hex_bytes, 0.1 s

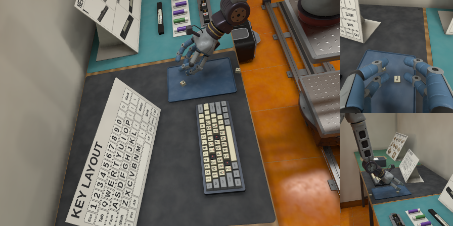R -93 675 670, -74 66 -16, -21 0 98, 30, tips 18 -23 147, 18 23 147, -18 23 147, -18 -23 147. Base. Camera 731, -17 81 56, 98 21 0

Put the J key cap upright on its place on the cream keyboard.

7D08068317FA800806CD08008208008007D87FF8007DF800800826800800800800
